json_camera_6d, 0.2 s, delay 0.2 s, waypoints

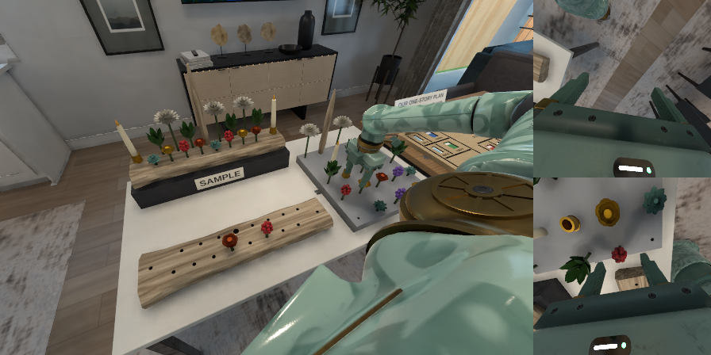R 300 -2 696, 0 72 69, 39 64 -66, 62. L -501 331 90, 0 72 70, -73 48 -49, 110. Base. Head -43 44. Camera 608, 0 -72 -70
{"right": {"position": [0.300, -0.002, 0.696], "rotation": [0.920, -0.270, 0.284, 0.392, 0.640, -0.661], "gripper": 0.062}, "left": {"position": [-0.501, 0.331, 0.090], "rotation": [0.685, 0.507, -0.523, -0.729, 0.480, -0.488], "gripper": 0.110}, "base": [0.000, 0.000, 0.000], "head": [-0.753, 0.773]}

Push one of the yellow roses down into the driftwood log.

{"right": {"position": [0.370, -0.016, 0.739], "rotation": [0.919, -0.275, 0.282, 0.394, 0.641, -0.659], "gripper": 0.062}, "left": {"position": [-0.501, 0.330, 0.089], "rotation": [0.685, 0.509, -0.521, -0.729, 0.479, -0.490], "gripper": 0.110}, "base": [0.000, 0.000, 0.000], "head": [-0.752, 0.773]}
